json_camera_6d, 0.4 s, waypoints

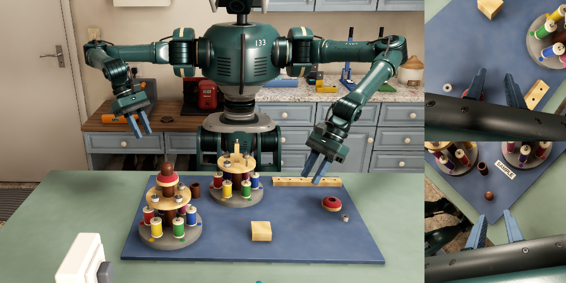R -215 -28 1151, 39 91 11, -60 34 -73, 31. L 279 100 1050, -44 89 15, -47 -37 80, 34. Base. Camera 643, -1 -91 -42
{"right": {"position": [-0.215, -0.028, 1.151], "rotation": [0.703, -0.215, -0.678, -0.596, 0.343, -0.726], "gripper": 0.031}, "left": {"position": [0.279, 0.100, 1.050], "rotation": [-0.766, -0.275, -0.582, -0.473, -0.372, 0.799], "gripper": 0.034}, "base": [0.000, 0.000, 0.000]}

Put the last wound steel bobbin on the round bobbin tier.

{"right": {"position": [-0.215, -0.028, 1.151], "rotation": [0.703, -0.214, -0.678, -0.596, 0.343, -0.726], "gripper": 0.031}, "left": {"position": [0.385, 0.171, 1.017], "rotation": [-0.768, -0.274, -0.579, -0.472, -0.369, 0.800], "gripper": 0.034}, "base": [0.000, 0.000, 0.000]}
